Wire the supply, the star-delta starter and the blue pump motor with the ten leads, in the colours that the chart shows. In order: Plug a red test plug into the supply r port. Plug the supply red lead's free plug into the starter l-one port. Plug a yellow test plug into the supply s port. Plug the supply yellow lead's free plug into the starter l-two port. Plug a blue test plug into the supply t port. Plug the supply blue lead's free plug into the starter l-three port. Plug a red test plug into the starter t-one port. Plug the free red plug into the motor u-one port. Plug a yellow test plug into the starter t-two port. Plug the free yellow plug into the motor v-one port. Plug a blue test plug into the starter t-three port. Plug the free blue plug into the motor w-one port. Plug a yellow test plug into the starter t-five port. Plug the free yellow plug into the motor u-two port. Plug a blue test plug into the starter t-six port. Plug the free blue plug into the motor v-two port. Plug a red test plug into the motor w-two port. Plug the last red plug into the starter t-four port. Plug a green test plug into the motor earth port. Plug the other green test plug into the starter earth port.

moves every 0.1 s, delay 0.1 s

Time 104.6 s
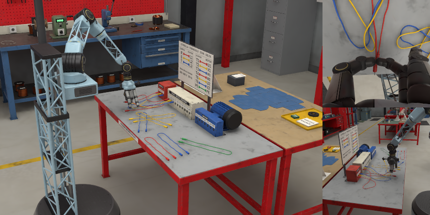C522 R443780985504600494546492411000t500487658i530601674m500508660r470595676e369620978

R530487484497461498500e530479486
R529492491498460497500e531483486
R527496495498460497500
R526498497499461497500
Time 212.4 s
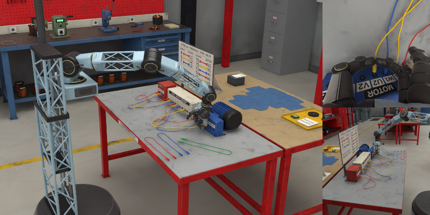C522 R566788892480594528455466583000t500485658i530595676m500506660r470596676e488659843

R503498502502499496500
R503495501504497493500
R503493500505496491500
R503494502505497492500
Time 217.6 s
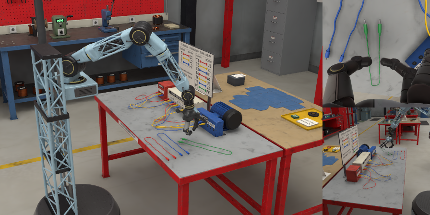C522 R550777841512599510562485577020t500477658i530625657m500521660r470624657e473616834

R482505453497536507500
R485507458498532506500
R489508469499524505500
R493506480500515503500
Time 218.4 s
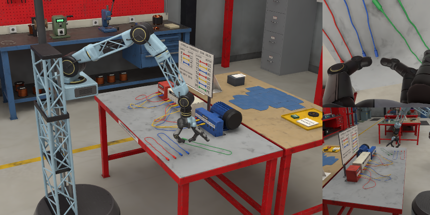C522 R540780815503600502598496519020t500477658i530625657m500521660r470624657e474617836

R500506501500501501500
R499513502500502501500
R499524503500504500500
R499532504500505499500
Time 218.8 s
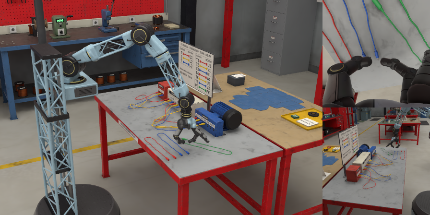C522 R540783815502600501598498518020t500477658i530625657m500521660r470624657e476620837

R499531503
R499525502499502500500
R499517501
R500510501
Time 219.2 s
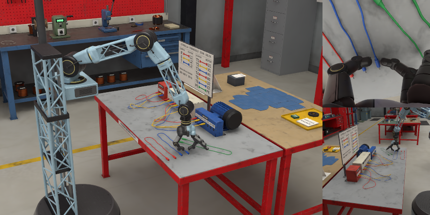C522 R540796816502600501599498513020t500477658i530625657m500521660r470624657e480629837

R500505500
hold
hold
hold
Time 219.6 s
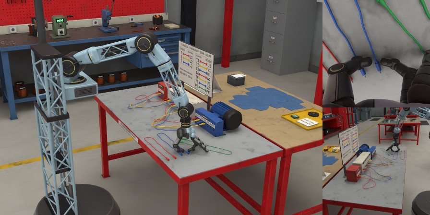C522 R540798816502600500599498512020t500477657i530625657m500521660r470624657e480631837

R501501499t500503501m500496500
Rt500504501m500495500
Rm500495500
Rt500503501m500495500
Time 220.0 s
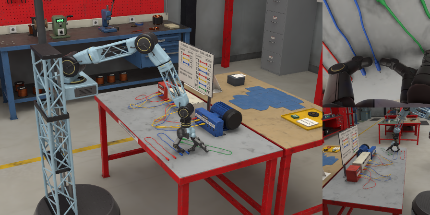C522 R540798816502600500599498512016t500479657i530625657m500518660r470624657e480631837

Rt500503500m500495500
R500501500t500503500m500495500
Rt500504500m500495500
Rt500500501m500499500
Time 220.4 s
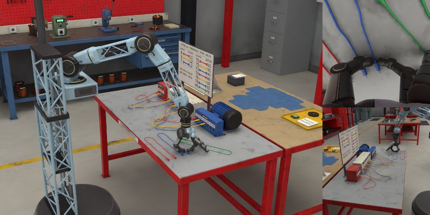C522 R540798816502600500599498512007t500482657i530625657m500513660r470624657e480631837

Rt500502499i500498502m500495497r500498502
Rt500505497i500493506m500490494r500493506
R500500500t500508496i500493506m500487493r500493506
R500495500t500506498i500492506m500492496r500492506
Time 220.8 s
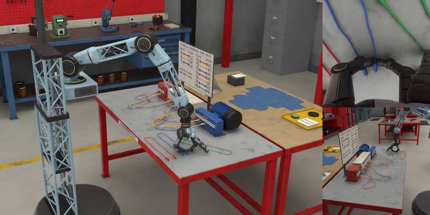C522 R540798816502600500599498512000t500484657i530623659m500508658r470622659e480631837

R500489500i500492506m500492496r500492506
R500481500t500503499i500492506m500494497r500492506
R500476501i500492505m500495498r500492505
R500478500t500503499i500492505r500492505
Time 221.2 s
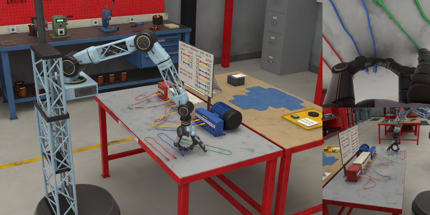C522 R540794816503600500599497512000t500486657i530614665m500507659r470613666e479628837

R499485500i500492505r500492505
R500493500i500492505r500492505
Ri500492505r500492504
Ri500492504
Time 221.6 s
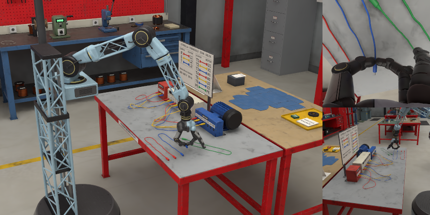C522 R540787816503600500599497512000t500486657i530603672m500507659r470602673e477622838

hold
R499499501500499500500r500496501
R497495506501496499500i500497501
R492489513501493499500
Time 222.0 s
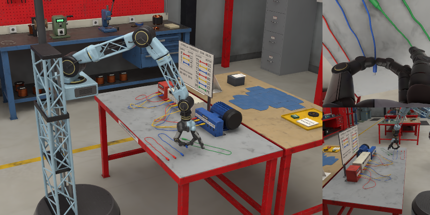C522 R540787816503600500599497513000t500486657i530597676m500507659r470597675e477622838

R484483524501487498500m500494497
R478480534501481497500t500504498m500493496
R473483543502478497500t500505497m500491495r500501500
R470488548502477497500t500506497m500490494
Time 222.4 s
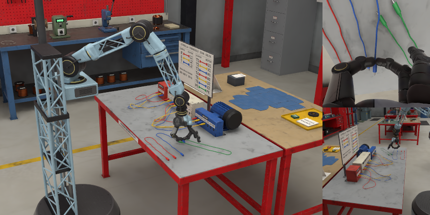C522 R534781826506600503595494531000t500486657i530594676m500507659r470594676e472613838

R469493551503476497500t500507497m500489494
R470494552503475498500t500508496m500488493
R475495553503475498500
R481497556504475498500m500487492
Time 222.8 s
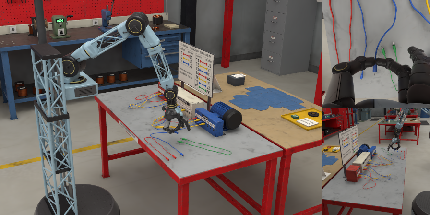C522 R521777847509599508577488562000t500486657i530594676m500507660r470595676e467603840

R486498558504475498500
R491499558505475499500
R497500559505475499500
R502501559505475500500
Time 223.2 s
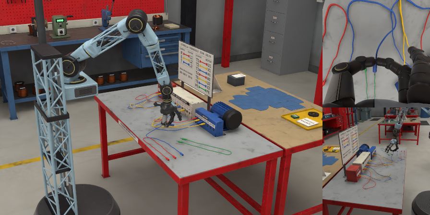C522 R515776872507598516548482586000t500486657i530594676m500507660r470595676e467602843

R506500560504476500500
R508501560504476500500e513517514
R509501560505476500500e514520512
R509501559505476500500
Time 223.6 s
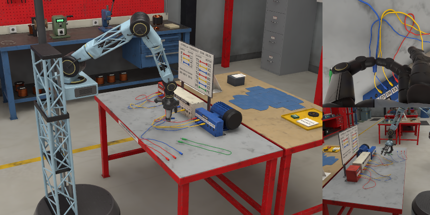C522 R516776898500597523514477596000t500486657i530594676m500507660r470595676e472608848

R509501558505477501500
R510502559505477501500
R514506558504477501500
R518511554504478501500
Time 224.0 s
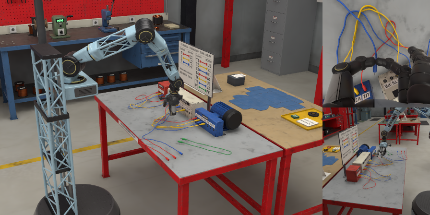C522 R520776924489595528479470593000t500486657i530594676m500507660r470595676e478619854

R525518542503483501500
R531523527502490501500
R527520515501495500500
R519512509
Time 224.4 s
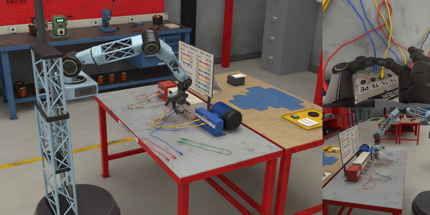C522 R531783942480594528457466584000t500486657i530594676m500507660r470595676e486639863

R509504505
Rt500507496m500489493r500499501
Rt500504498i500499500m500493496
Rm500494497
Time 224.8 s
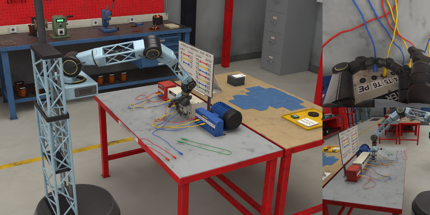C522 R536787944480594528455466583000t500486657i530594676m500507660r470595676e487645866

hold
Ri500501500
R501500500
R503500501
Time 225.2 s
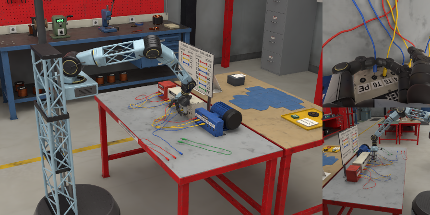C522 R536787944480594528456466583000t500486658i530594676m500507660r470594677e487645866

R505501502
R505501503
R505502504
R504502503
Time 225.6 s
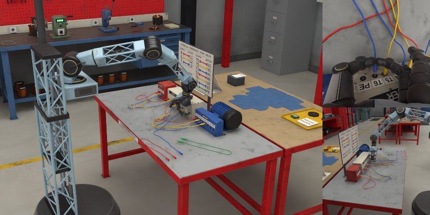C522 R538787945480594528456466583000t500486658i530594676m500507660r470594677e488646867

R504502503
R504502503
R504501502501500499500
R503498502502498496500
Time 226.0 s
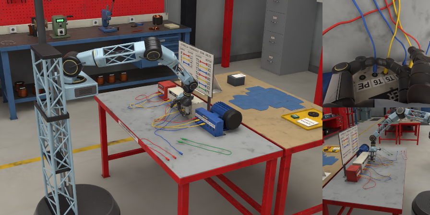C522 R539788947480594528455466583000t500486658i530594676m500507660r470594677e488649868

R503495501504497493500
R502493501505496491500t500505498m500492496
R503494501505497492500t500506497m500491495
Rt500507496m500489494
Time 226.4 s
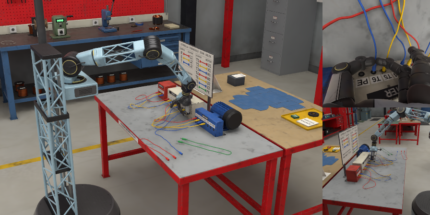C522 R540787947488594532449466579000t500486659i530594676m500507660r470594677e487646865

R503498501t500509495m500488493r500500499
Rt500510494m500486492
hold
Rr500501500
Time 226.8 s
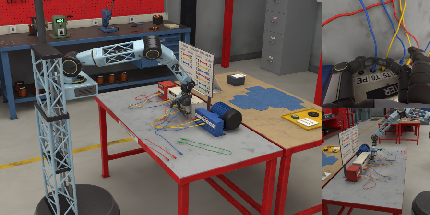C522 R540786947489594534448466578000t500485659i530594676m500507660r470594676e487645863

R502499501m500486491
hold
R504499501
R506498502
R507498503
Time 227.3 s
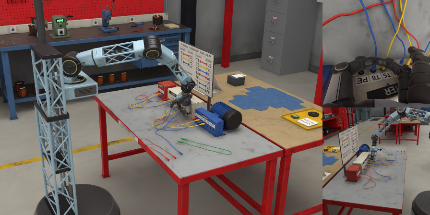C522 R541786947489594534448466578000t500486659i530594676m500507661r470595676e487645863

R508498504
R509498505
R507499504
R505498502
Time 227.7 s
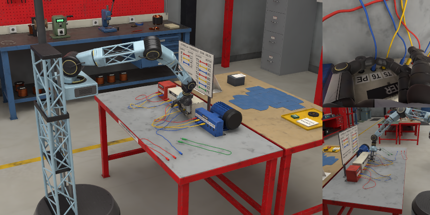C522 R542786948489594533448466578000t500486659i530594676m500507661r470595676e488646864

R503498501
R501498500
hold
hold
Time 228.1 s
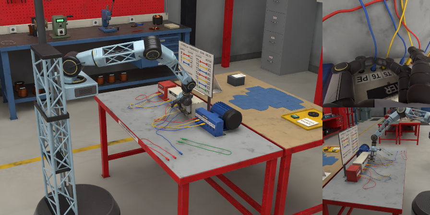C522 R542786948489594534448466578000t500486659i530594676m500507661r470595676e487646864

R500500500
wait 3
R500499500500500500500t500510494
Rt500507495i500506497m500491493r500506497
Rt500499498i500519490m500502497r500517491
Rt500493500i500520488m500512499r500527483
Rt500491500i500516490m500514500r500523484
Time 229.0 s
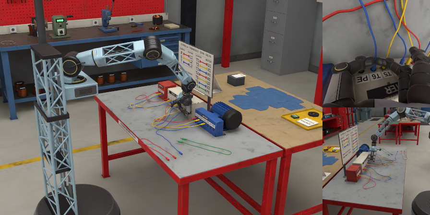C522 R542786948489594534448466578000t500485659i530601673m500508660r470601673e487646864

Rt500491501i500514489
Rt500495499i500511491m500505501r500506495
Rt500499499
Rr500501499
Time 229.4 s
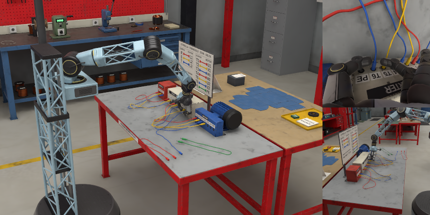C522 R542786948489594534448466578020t500477659i530621660m500521660r470624658e487646864

R500493497
R501485493
R500479480500504499500
R497480466498509499500
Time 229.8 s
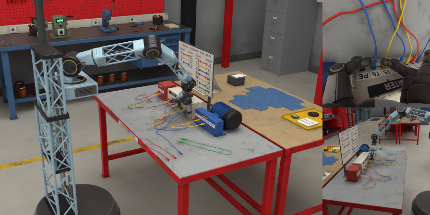C522 R542783946490594534448466578020t500477658i530624657m500521660r470624657e487643862

R495486451497515500500
R494494443496519500500
R494499438496521500500
R494499438496522500500
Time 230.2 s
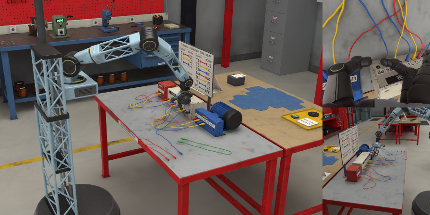C522 R540778927498595531465470589020t500477658i530625657m500521660r470625657e482629853

R494499438495522501500
R494499438495522502500
R494499438495522502500
R494499438495522502500
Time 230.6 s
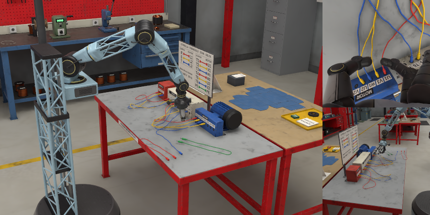C522 R538777900506597525496475597020t500477658i530625657m500521660r470625657e477617847

R495499439495522502500
R495499439495522503500
R495499438495522503500
R494499438496522503500
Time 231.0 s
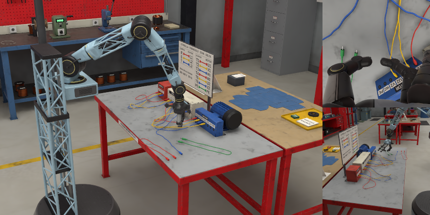C522 R535777874510598516529482594020t500477658i530625657m500521660r470625657e472611843

R495499438496522503500
R495499437496522504500
R495500438497522504500
R495501439497522504500
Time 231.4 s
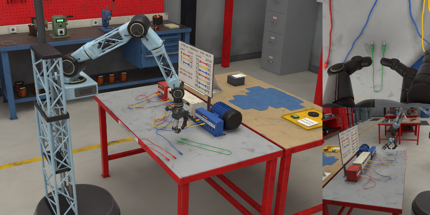C522 R533777847509599508559488580020t500477658i530625657m500521660r470625657e470608837

R495504440498522505500
R495507446498521505500
R497508457498516503500
R498507472499510502500
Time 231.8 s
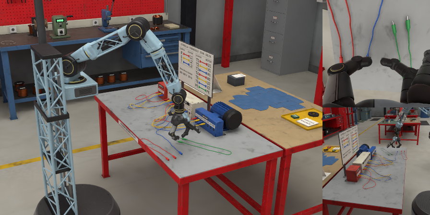C522 R531778821504600503583495556020t500477658i530625657m500521660r470625657e469611830

R498504486499505501500
hold
hold
R500500501
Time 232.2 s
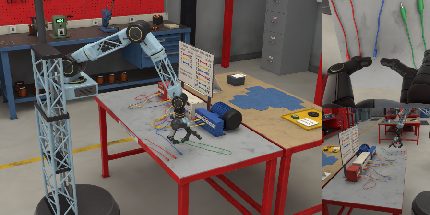C522 R530780813502600502588497548020t500477658i530625657m500521660r470625657e470613828

R500500500500500500500
hold
R500502501
R499508502
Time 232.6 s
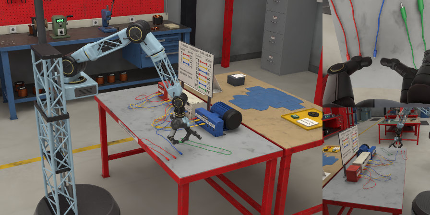C522 R530780813502600502588497548020t500477658i530625657m500521660r470625657e470613828

R498516502500501500500
R498526503500502500500
R497532504500502500500
R498530503
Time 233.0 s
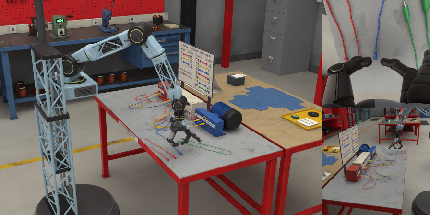C522 R529787814502600502589497546020t500477658i530625657m500521660r470625657e472618828

R499523501
R500515500
R500508500
R499504501
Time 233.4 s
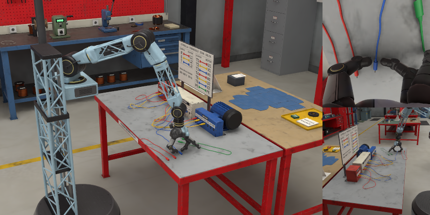C522 R529798815502600502589497545020t500477658i530625657m500521660r470625657e476627828

hold
hold
Rt500500501m500499500
Rt500504501m500496500
Rm500495500
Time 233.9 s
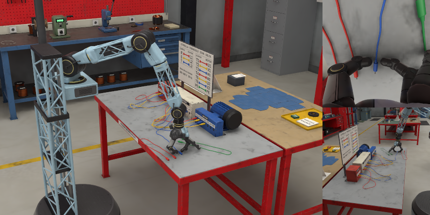C522 R529798815502600502589497546020t500478657i530625657m500521660r470625657e476627828

Rt500504501m500495500
Rt500503501m500495500
Rt500503501m500495500
Rt500503500m500495500
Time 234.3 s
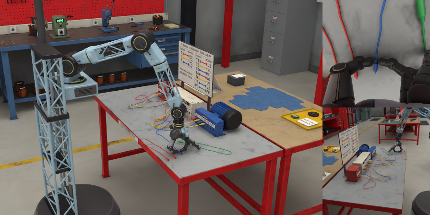C522 R529798815502600501589497546010t500482657i530625657m500515660r470625657e476627828

Rt500503500m500495500
Rt500504500m500495500
Rt500500501m500499500
R500501500t500501499i500498502m500496498r500498501
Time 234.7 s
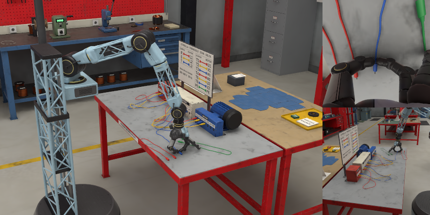C522 R529798815502600502589497546002t500485657i530625657m500510660r470625657e476627828

Rt500505497i500494505m500490494r500493506
Rt500508496i500493506m500486492r500493506
R500496500t500507497i500492506m500488494r500492506
R500491500t500504498i500492506m500493496r500492506
